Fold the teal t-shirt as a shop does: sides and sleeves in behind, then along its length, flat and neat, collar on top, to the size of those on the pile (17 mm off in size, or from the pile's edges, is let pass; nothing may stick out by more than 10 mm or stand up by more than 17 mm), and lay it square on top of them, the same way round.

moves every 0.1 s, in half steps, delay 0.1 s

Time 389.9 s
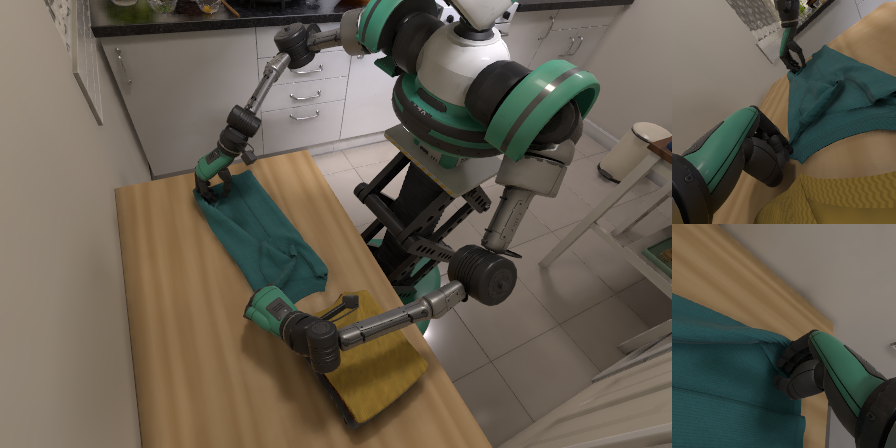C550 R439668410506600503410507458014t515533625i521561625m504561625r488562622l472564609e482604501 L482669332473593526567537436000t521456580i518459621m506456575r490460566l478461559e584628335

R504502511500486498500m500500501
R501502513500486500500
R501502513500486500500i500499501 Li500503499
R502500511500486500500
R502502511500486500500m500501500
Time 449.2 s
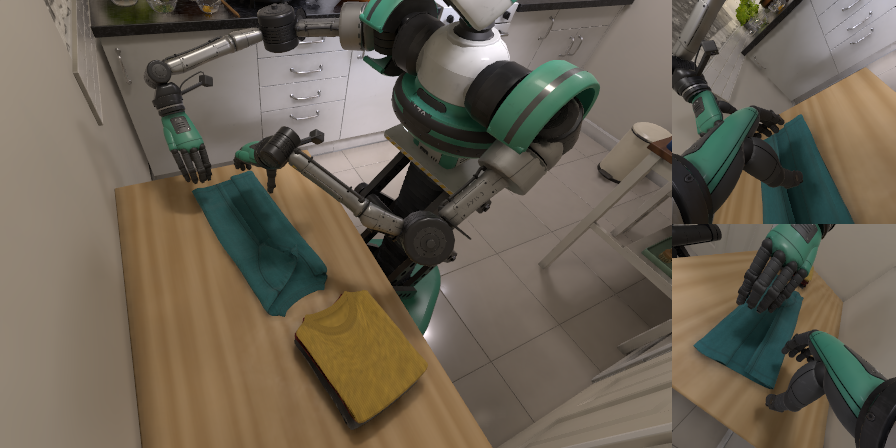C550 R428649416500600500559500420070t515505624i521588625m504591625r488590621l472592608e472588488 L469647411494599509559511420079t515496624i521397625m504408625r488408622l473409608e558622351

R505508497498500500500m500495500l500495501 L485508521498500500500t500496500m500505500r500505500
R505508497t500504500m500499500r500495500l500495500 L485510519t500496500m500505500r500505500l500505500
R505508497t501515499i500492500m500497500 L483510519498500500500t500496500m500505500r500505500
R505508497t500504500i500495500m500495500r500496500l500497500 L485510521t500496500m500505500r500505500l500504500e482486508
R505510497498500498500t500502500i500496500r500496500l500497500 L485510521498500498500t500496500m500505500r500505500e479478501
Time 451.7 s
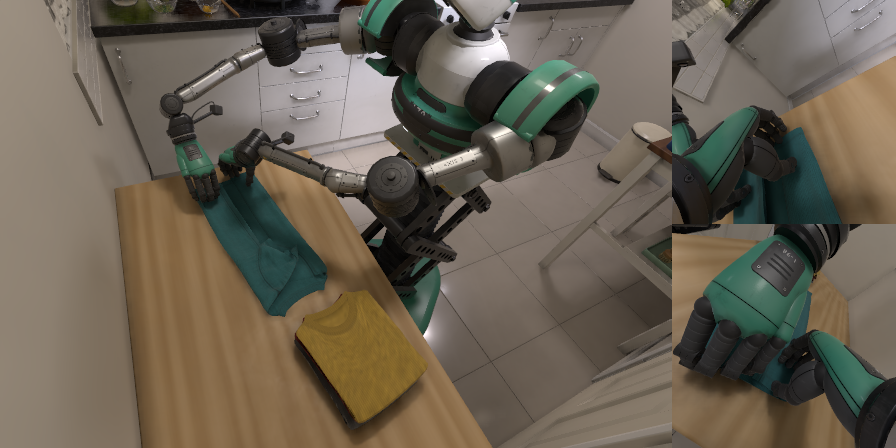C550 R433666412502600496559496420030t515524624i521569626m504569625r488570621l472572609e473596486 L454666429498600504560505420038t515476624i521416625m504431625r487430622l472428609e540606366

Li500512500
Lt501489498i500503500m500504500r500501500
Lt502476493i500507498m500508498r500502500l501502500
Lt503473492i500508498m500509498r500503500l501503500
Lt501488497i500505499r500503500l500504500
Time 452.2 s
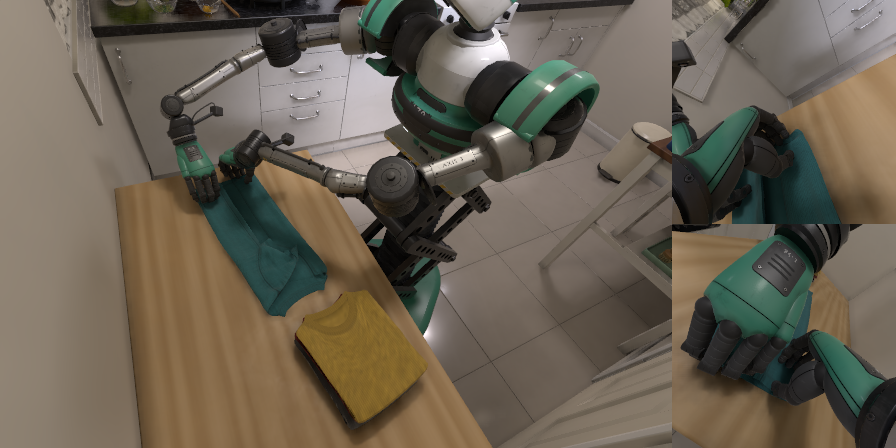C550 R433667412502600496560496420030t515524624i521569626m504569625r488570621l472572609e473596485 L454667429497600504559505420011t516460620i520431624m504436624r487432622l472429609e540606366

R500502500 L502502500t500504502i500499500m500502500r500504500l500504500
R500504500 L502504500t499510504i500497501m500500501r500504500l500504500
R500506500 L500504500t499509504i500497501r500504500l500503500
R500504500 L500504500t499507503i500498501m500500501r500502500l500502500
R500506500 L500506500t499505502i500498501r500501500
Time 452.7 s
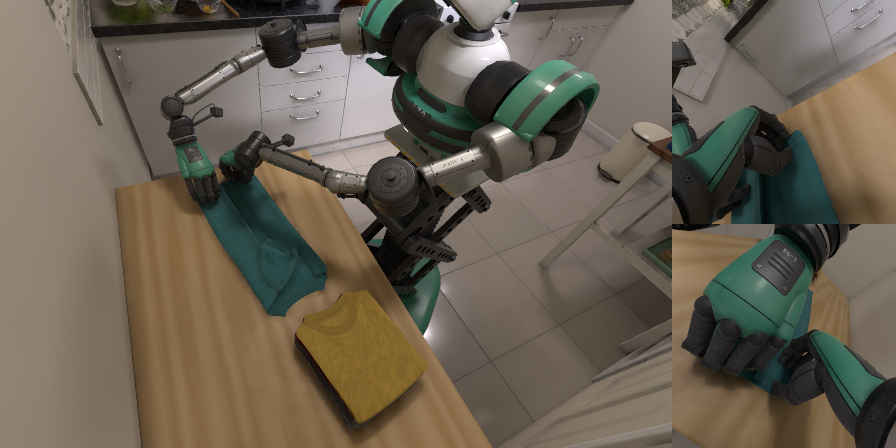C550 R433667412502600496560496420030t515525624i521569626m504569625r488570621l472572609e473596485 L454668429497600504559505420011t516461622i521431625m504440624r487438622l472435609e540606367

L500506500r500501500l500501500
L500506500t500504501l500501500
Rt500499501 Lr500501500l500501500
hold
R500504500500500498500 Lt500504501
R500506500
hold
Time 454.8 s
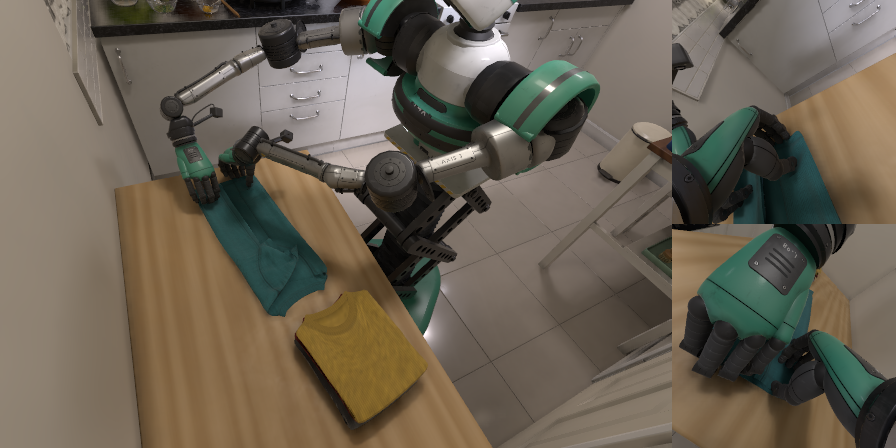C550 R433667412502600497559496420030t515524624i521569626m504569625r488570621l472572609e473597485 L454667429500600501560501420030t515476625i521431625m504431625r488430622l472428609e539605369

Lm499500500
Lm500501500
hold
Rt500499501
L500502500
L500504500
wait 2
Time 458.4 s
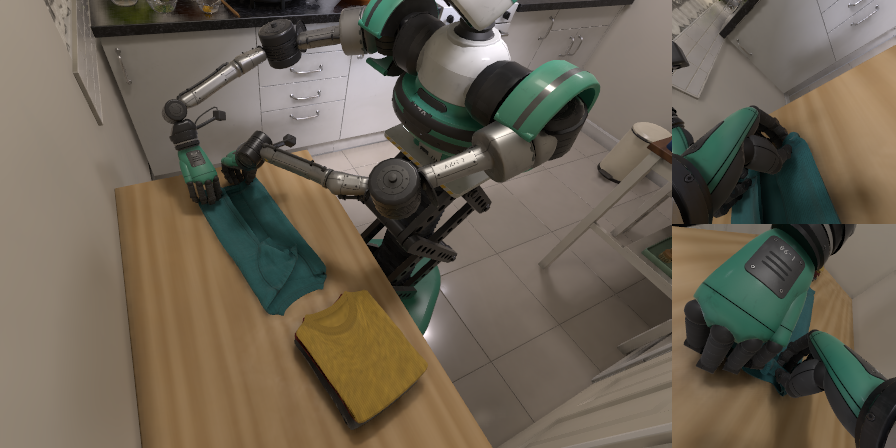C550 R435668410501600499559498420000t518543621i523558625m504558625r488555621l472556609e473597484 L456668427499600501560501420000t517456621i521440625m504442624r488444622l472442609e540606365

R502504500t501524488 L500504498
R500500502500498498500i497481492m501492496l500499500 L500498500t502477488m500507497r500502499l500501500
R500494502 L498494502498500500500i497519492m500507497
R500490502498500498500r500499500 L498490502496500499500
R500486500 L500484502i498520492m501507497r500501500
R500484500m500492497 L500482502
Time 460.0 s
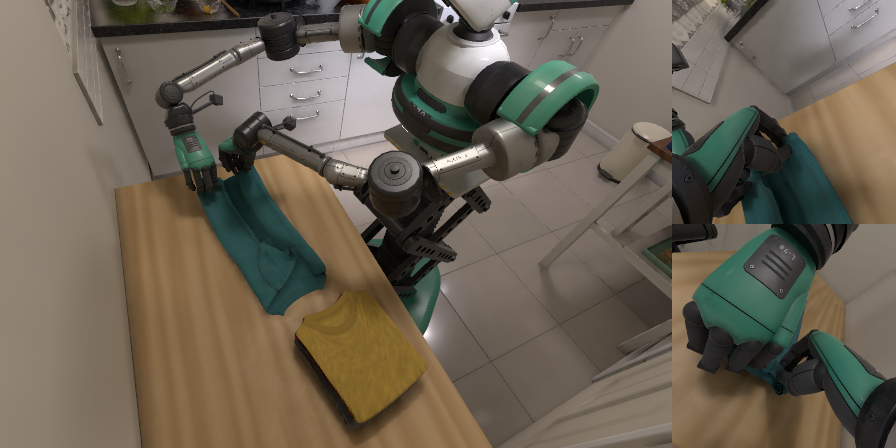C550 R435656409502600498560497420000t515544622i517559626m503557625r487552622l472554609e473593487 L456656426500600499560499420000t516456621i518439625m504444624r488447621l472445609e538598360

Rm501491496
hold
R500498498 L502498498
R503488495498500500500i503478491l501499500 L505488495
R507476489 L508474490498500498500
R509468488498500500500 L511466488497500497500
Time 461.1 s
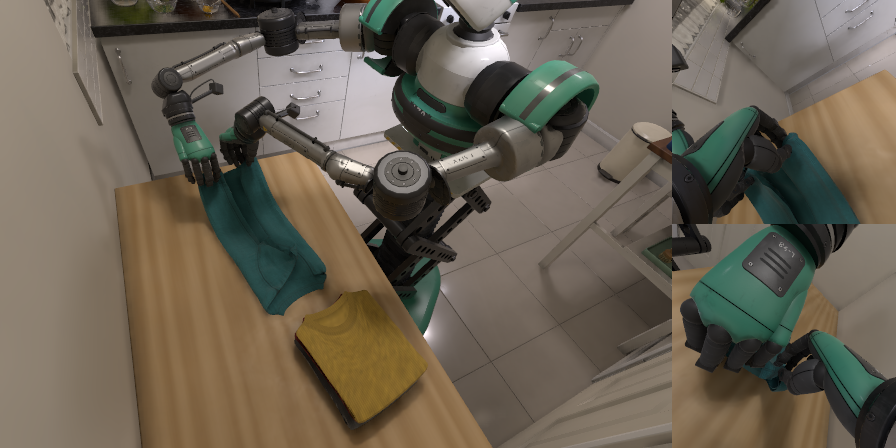C550 R438646405504600495560494420000t514547621i525555626m504558626r487551622l473553609e472590488 L459646422502600497560496420000t516456621i518439625m504444624r488447622l472445609e539594354

R512470482498500500500t505523488 L514470483e503470478
R515472481498500498500r500499499 L515472481498500498500e505478477
R515472479i491486494l500499500 L517472481
R517474479r500499500 L517472477498500498500
R517474477i493484492m500487494 L520474476
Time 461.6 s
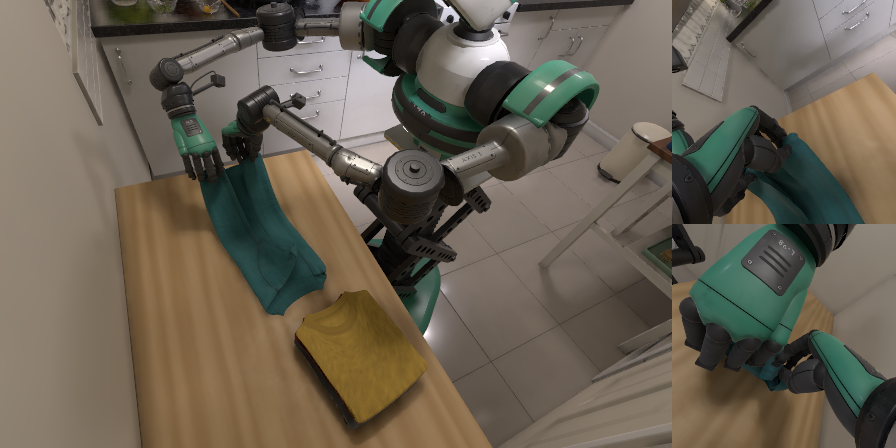C550 R442638400505600494560493420000t513549621i526552625m505559626r487549621l473552609e471587487 L463638417504600495559493420000t516456621i518439625m504444624r488447622l472445609e540588348

R520476476t508522488i498482491 L520476476
R520478474 L520478476
R520480474t509522488 L520478474
R520482474i500481491 L523480472
R523482472 L523482470502500500500
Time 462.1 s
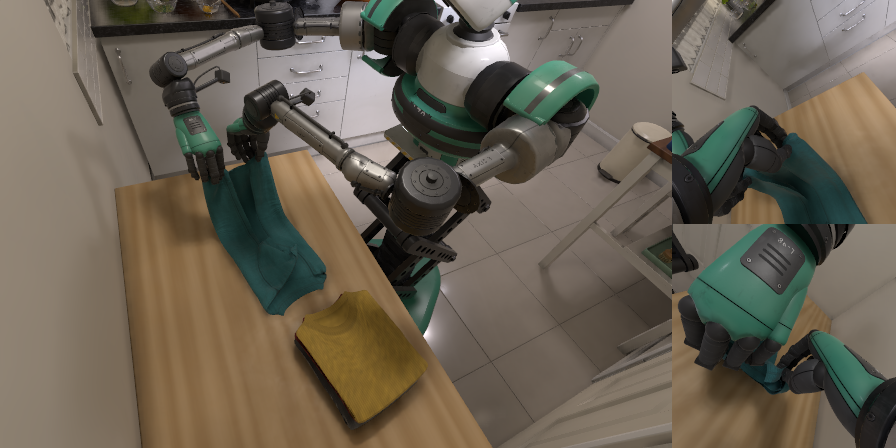C550 R447632393504600494560493420000t508549620i519555626m503560627r487549622l473551609e471586484 L468632410504600494559493420000t516456621i518439625m504444624r488447622l472445609e544586340

R523484472502500502500 L523484470
R523486472i497485493 L523486470502500500500
R523488472503500503500e496488481 L521488472503500503500e527496469
R523490472i496489495e497488479 L523492470503500503500
R523492470503500503500i495493496 L523494470503500503500
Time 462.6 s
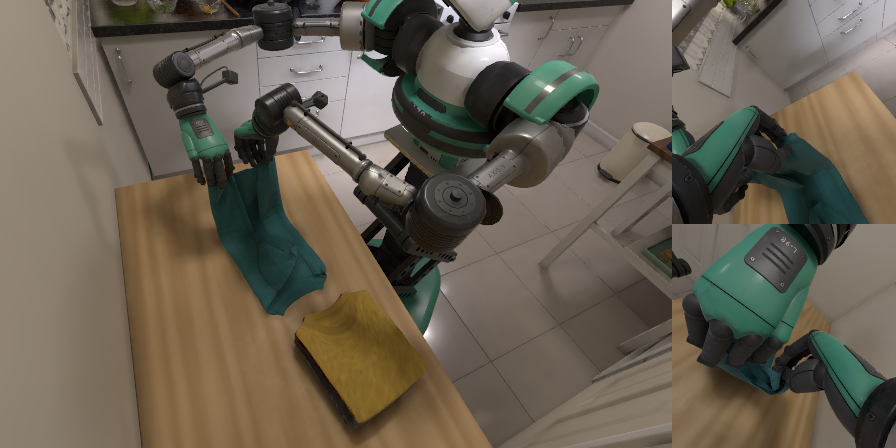C550 R452628385503600496560495420000t510552619i525545622m504561628r487549622l473551609e470584480 L474628402503600496560495420000t516456621i518439625m504444624r488447622l472445609e551586332

R523496470503500503500 L523496470503500503500
R523498472505500503500i495491496 L523498470505500503500
R523498472505500503500t509518490i497490495 L523498470505500503500
R521500472505500505500i498488494 L521500472505500503500i502521492
R523502472505500505500 L523502472505500503500m500507497
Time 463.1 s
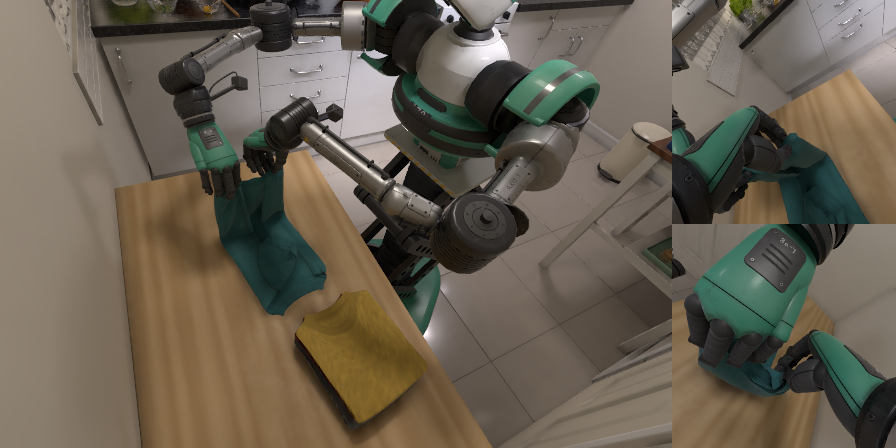C550 R458627378500600500560500420000t508553619i522548624m503561628r487549622l473551609e469583474 L480627395500600501560501420000t516456621i518439626m504443624r488447622l472445609e560587324

R523502472505500505500i497489494 L523504472505500503500
R523504472507500506500 L523504470507500506500t501476488r500501500
R521506472507500506500 L521506470507500506500m500507497
R521506472507500506500i497495497e501488467 L523508470507500504500l500501500
R521506472507500506500i498498499 L523508472507500504500r500501500
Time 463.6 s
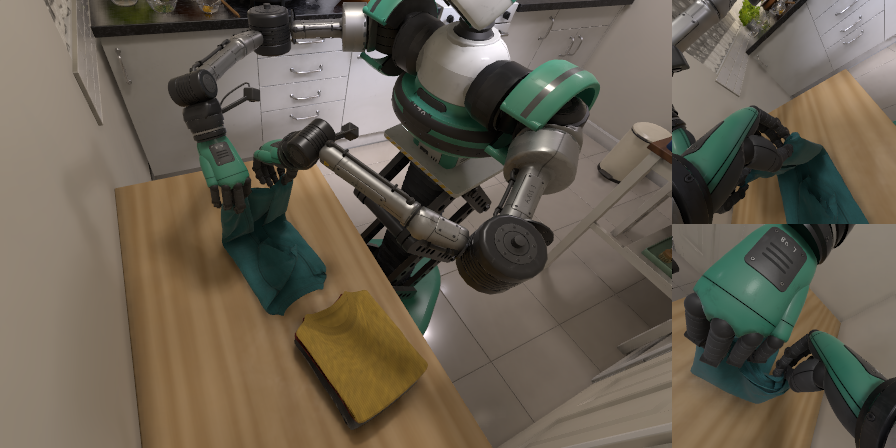C550 R464629370495600506559508420000t509555618i522540620m504562628r487549622l473551609e470582466 L485628387495600507559508420000t518455622i523440626m504444624r488447622l472445609e570590318

R520506474505500503500i498497498 L520508474507500506500i497522491m501507497e541506482
R514504483503500503500i499494497 L514504483t501476487
R506502493 L506502493
Li494519492m500507497r500501500
hold
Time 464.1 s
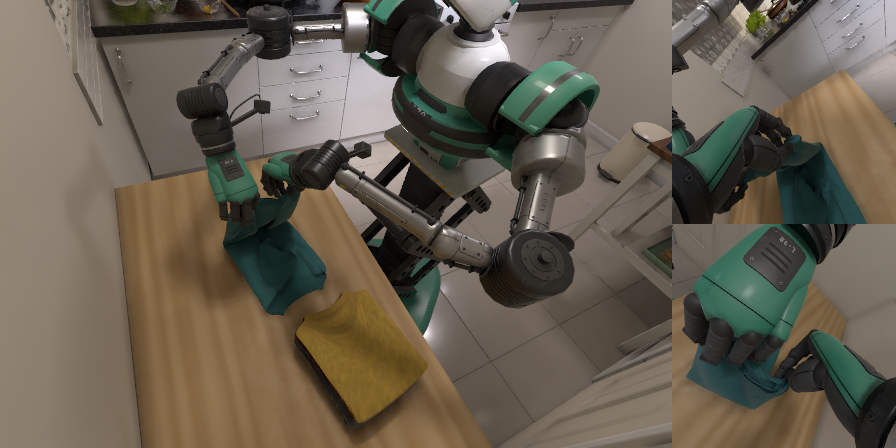C550 R467630365492599511559514420000t507555617i519538619m503562628r487549622l473551609e470580460 L489630382492599511559514421000t518455621i527442626m504445624r488448622l472446609e578592315

hold
R502498500
Li496520491
hold
hold
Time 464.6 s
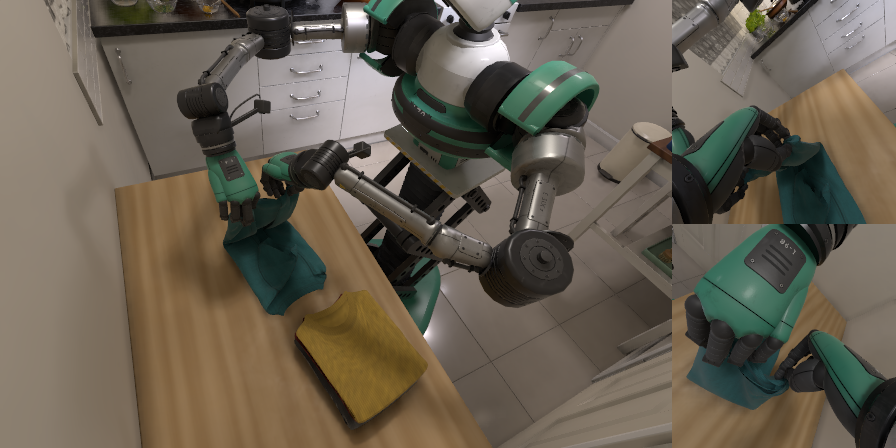C550 R467630365492599511559513420000t507555617i519538619m504562628r487549622l473551609e470580460 L489630382492599511559514421000t516454621i522441626m503445624r488449622l472446609e578592315

hold
hold
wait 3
R508504492504500501500 L508504490503500503500
R515510481505500503500 L515510481505500505500
R520514476507500506500 L520514476507500506500
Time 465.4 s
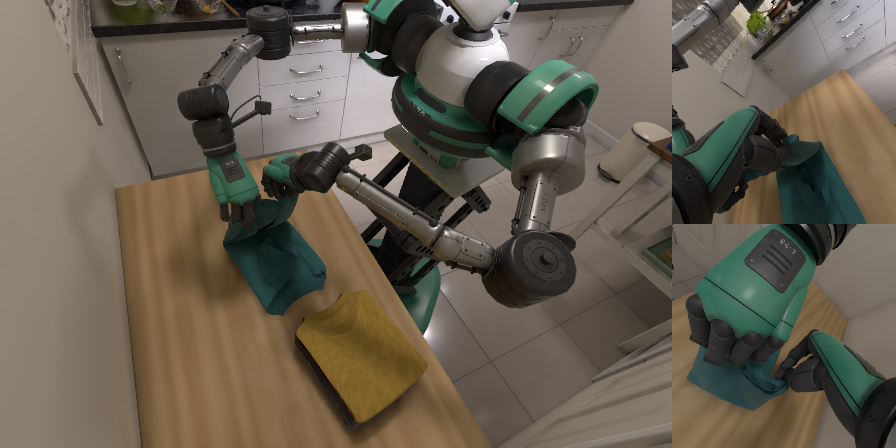C550 R468631364491599512559515421000t507555617i519538619m504562628r487549622l473551609e470580459 L490630380491599512559515421000t515454621i519440626m503445624r488449622l472446609e579593315

R520514476507500506500 L519514478507500506500
R519512478507500506500 L517516479507500504500
R517512479507500506500 L517516479505500503500
R517514479505500503500 L517516479505500505500
R517516479505498503500 L517516479505500505500
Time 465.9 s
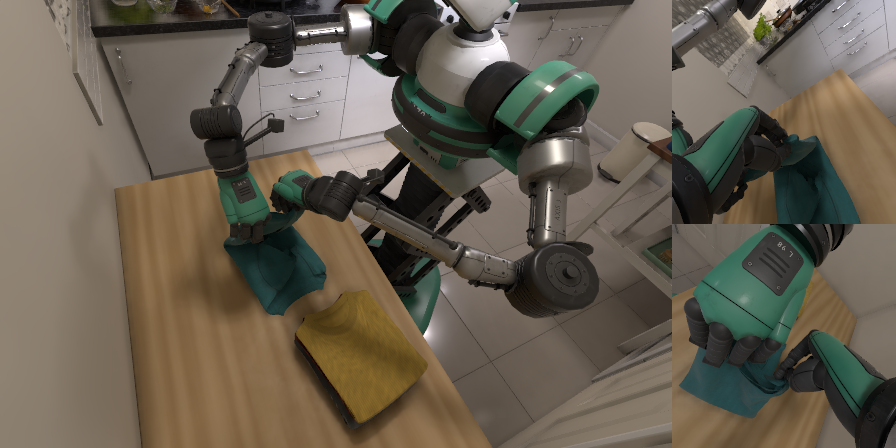C550 R473634358487597519558523422000t507555617i519538619m504562628r487549622l473551609e472580450 L494635375487597518558523422000t515454621i519440626m503445624r488449622l472446609e589596313

R517518479505498505500 L515518479505500503500
R515518479505500505500 L515520481505500503500
R515518481505500503500e513496470 L515520481505500503500
R514520483505500503500 L515520481505500505500
R516520483505500505500 L515522481505500503500
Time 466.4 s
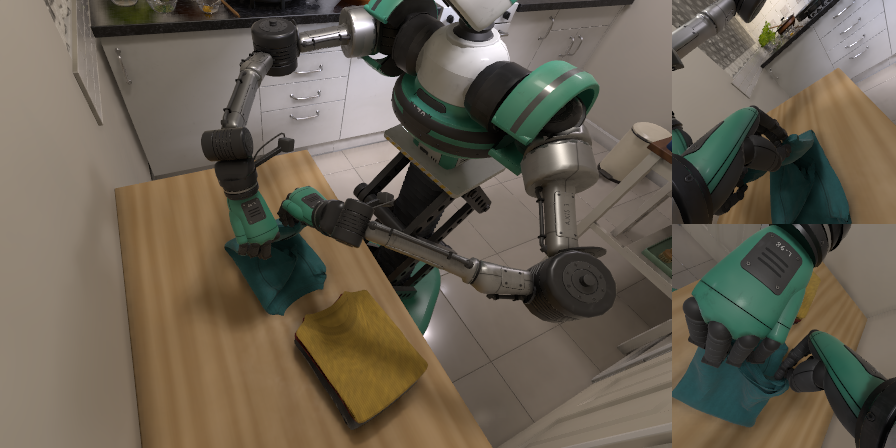C550 R477639353483596524558529424000t507555617i519538619m504562628r487549622l473551609e476580442 L498640370483596523557529423000t515454621i519440626m503445624r488449622l472446609e597599312

R516522483505500505500 L514522483505500503500
R512522482503500503500 L512522484505500503500
R512522484503500503500 L511522486505500503500
R511522486503500503500 L511522486503500503500
R511520488503500503500 L511522486503500503500
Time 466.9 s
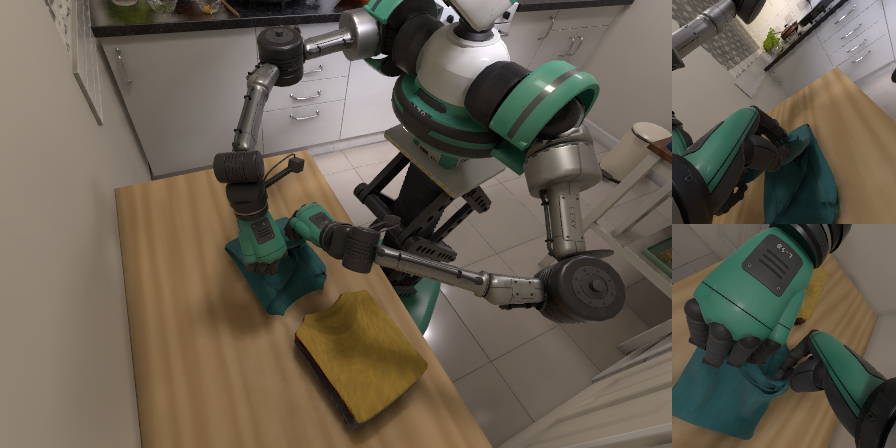C550 R480645349480594528556534425000t507555617i519538619m504562628r487549622l473551609e479582435 L501646365480594528556535425000t515454621i519440626m503445624r488449622l472446609e603601313

R511520488503500503500 L509520488503500503500
R508520490503500503500 L508518490503500503500
R508518492503500503500 L508518492503500503500
R508518492503500503500 L508518492503500503500
R506516493503500503500 L506516493503500503500
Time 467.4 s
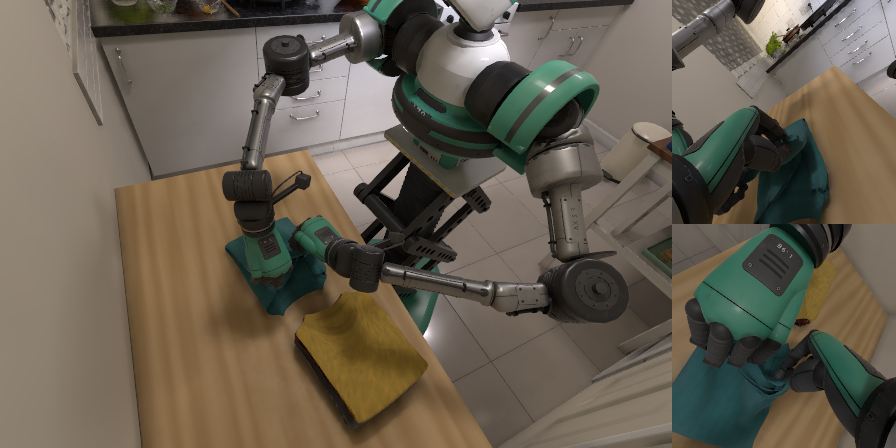C550 R482650346478592531556538426000t507555617i519538619m504562628r487549622l473551609e483584430 L504651362477592531555539426000t515454621i519440626m503445624r488449622l472446609e607603314

R506514493503500503500 L504512493503500503500t504477488
R503512495503500503500 L503512495e504500501
R505512495502500502500 L505512495502500502500e504500501
R503512497502500502500 L503512497503500503500e504504501
R503512497503500503500 L503512497
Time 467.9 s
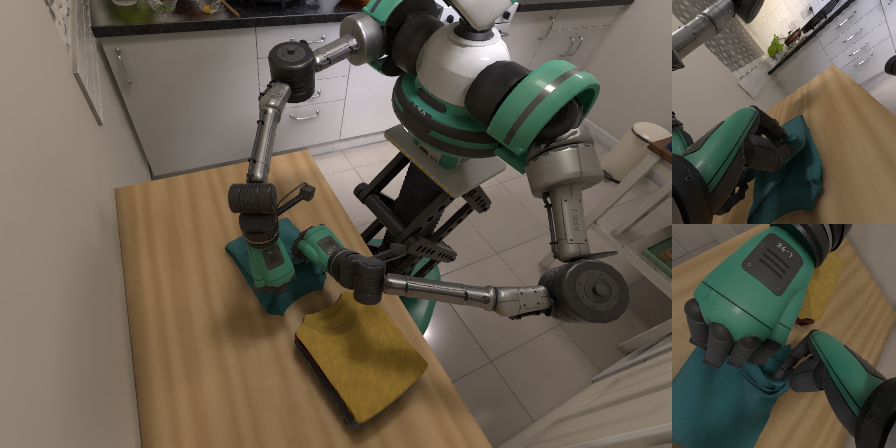C550 R483654344475591534554542427000t507555617i519538619m504562628r487549622l473551609e486585426 L505655361475591533554542427000t515454621i519440626m503445624r488449622l472446609e609605315

R503510497 L503510497502500502500i501522491
R503508497502500502500 L503508497503500503500l501501500
R502506498 L502506498
hold
Li497522491m501507497
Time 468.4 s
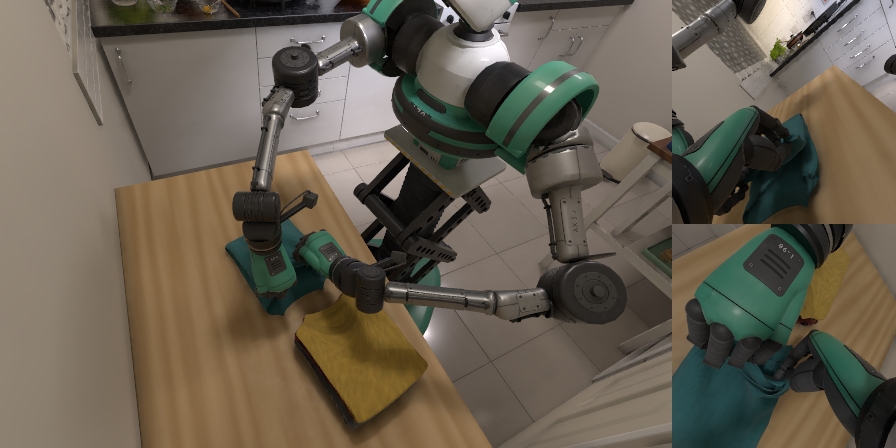C550 R484656343474590535554544428000t507555617i519538619m504562628r487549622l473551609e488587424 L505657360473590536553545428000t517453621i523440626m503445624r488449622l473447609e609606315

hold
Lt502477488
hold
Li500523491
L502498502m501508496r500501500
Lt503476487l500501500
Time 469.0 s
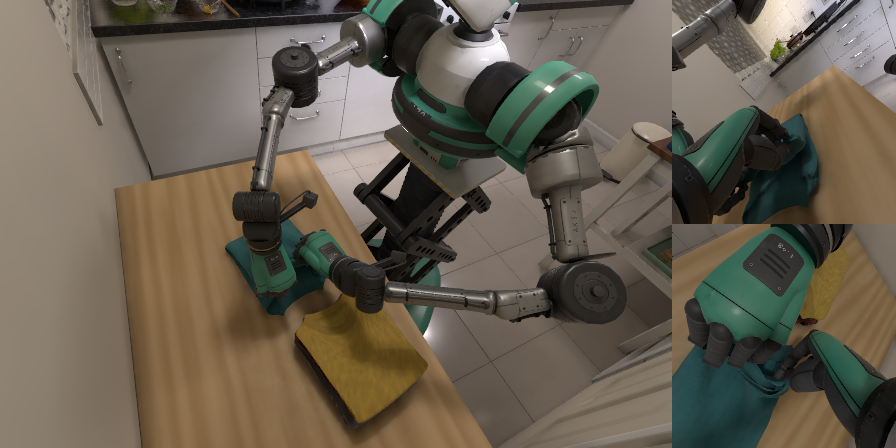C550 R484656343474590535554544428000t507555617i519538619m504562628r487549622l473551609e488587424 L505657360473590536553545428000t517453621i523440627m503445625r488449622l473447609e609606315

hold
L500500500
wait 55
R500502500502500500500 L502502498
R500504498e510512494 L503504497
R501506494e512516492 L503506497502500500500
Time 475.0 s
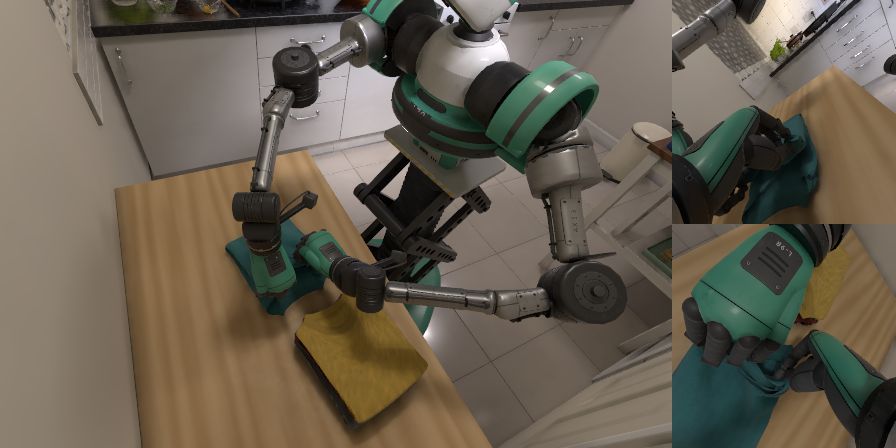C550 R484657343474590536554544428000t507555617i519538619m504562628r487549622l473551609e489587424 L505657360473590536553544428000t518454622i525441627m504446624r488450622l473448609e610606315

R499506494e512512492 L503508497503500503500
R499508494502500502500e512508490 L503510495
R501508494 L504508493502500502500
R501512494 L506510493503500503500
R500510492502500500500 L506510493503500503500
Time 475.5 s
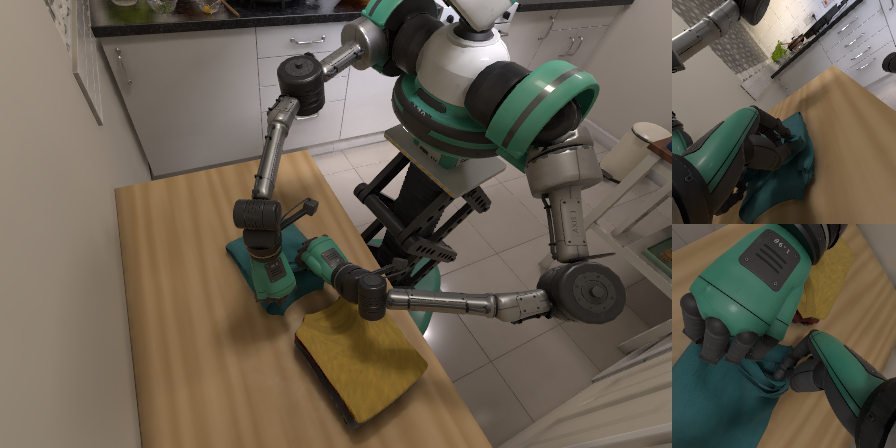C550 R484659342473589537553545429000t507555617i519538619m504562628r487549622l473551609e492590421 L506659359472588538553547429000t518453622i525441627m504446624r488450622l473448609e610608316

R502508492 L505512495
R502508492 L503512495502500500500
R499508494500500502500 L503508495503500503500
R499508494502500502500 L503506497
R501506494 L503508497502500500500
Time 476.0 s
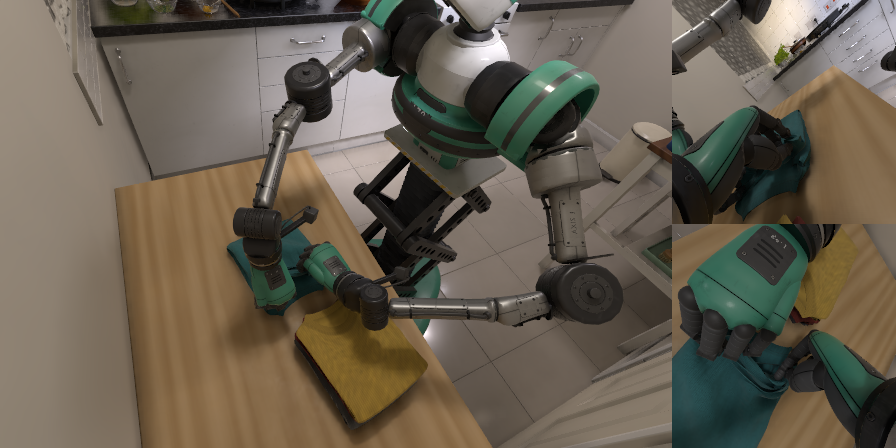C550 R484661340472589538553547429000t507555617i519538619m504562628r487549622l473551609e496591418 L507662357470586540552550431000t518453622i525441627m504446624r488450622l473448609e611609317

R501504496 L503506497502500500500
R500502498
hold
hold
hold
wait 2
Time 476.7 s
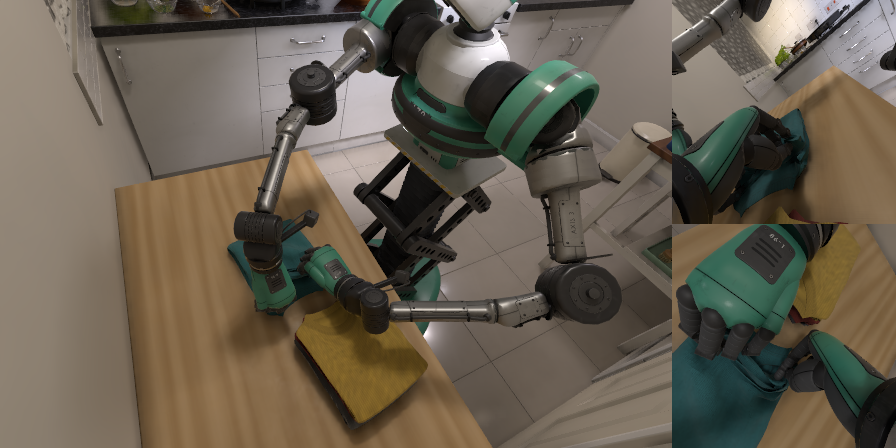C550 R484662339472588538553547429000t507555617i519538619m504562628r487549622l473551609e499591416 L508663357470586541551551431000t518453622i525441627m504446624r488450622l473448609e612610317

hold
L500500500
hold
R500500500
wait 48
R502496498497500497500t510513494i501500500m501484493l500501500 L502498498498500500500t501478489i495521492m501507497l500499500
R503494495493500494500t509502500i501506503m501488495r500503500l500503500 L505496497496500499500t499489495i496514494m501503498r500497500l499497500
R504494493493500494500t505484505i501518505m500497496r500510500l499511500 L505496495495500497500t498508501i497502498m500495500r500493500l500493500
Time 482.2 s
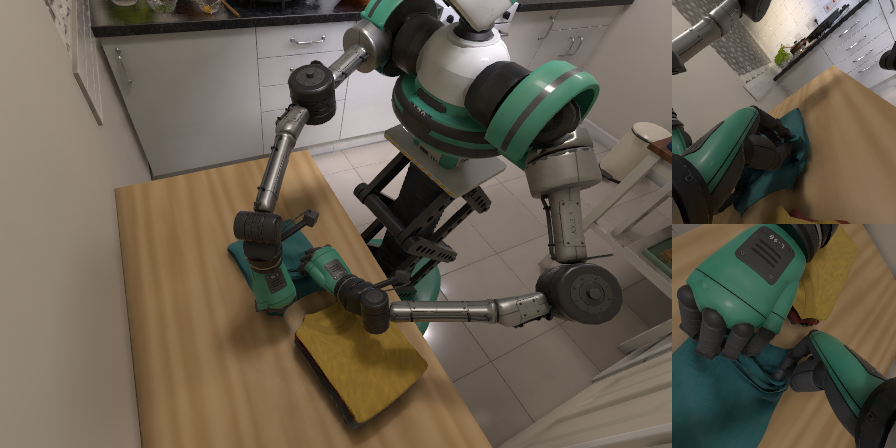C550 R484662339473589537553545429000t508556617i520538619m504563628r487549622l473551609e498591416 L508663356470586540552550431000t518454622i524441627m504446625r488450622l473448609e612610317

R506494493493500494500t504482507i502516506m500494497r500507500l500506500 L503496495495500495500t497510503m500497501r500493500l499493500
R505494495491500494500t505474507i502523506m500500497r500507499l500508500 L503496495493500494500t498516503i498496499m500491501r500490500l500493500
R502494498491500494500t506473508i501522506m500497497r500504500l501503500 L503496497493500494500i499497500m500495501r500495500l500495500
R502494498493500494500t509463508i500530506m500502497r500508500l500508500 L503496497493500496500t500510500i499493500m500492500r500492500l500492500
R502496498493500494500t511464508i500528506m501498497r500503500l500502500 L503496497493500494500t500501500i500499500m500499500r500498500l500496500
